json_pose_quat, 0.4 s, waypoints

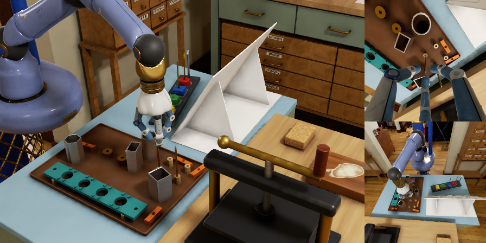R 636 -27 939, 0 0 -100, 96 29 0, 23, tips 0 -19 147, 17 10 146, -17 10 146. Base. Camera 1264 -802 1660, -48 68 -56, 83 56 -3
{"arm": {"position": [0.636, -0.027, 0.939], "rotation": [0.001, 0.595, 0.803, 0.001], "gripper": 0.023, "thumb": [0.000, -0.019, 0.147], "index": [0.017, 0.010, 0.146], "middle": [-0.017, 0.010, 0.146]}, "base": [0.000, 0.000, 0.000]}

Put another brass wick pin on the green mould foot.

{"arm": {"position": [0.636, -0.027, 0.919], "rotation": [0.001, 0.595, 0.803, 0.000], "thumb": [0.000, -0.020, 0.147]}}
